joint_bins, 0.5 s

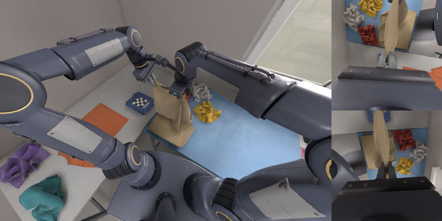R joints -61 25 -15 90 -15 63 -25, 394 81 1171, 28 14 -95, 94 -25 24, 8. L joints 31 2 39 98 -9 70 -93, 423 213 1172, 20 -25 -95, -96 16 -24, 6. Torso joints 554. Base. Camera 39 24 1556, 53 18 -83, 32 -95 0

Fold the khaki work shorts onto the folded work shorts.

113 125 122 140 133 125 137 12 134 112 122 144 141 127 114 9 128 128 128 128
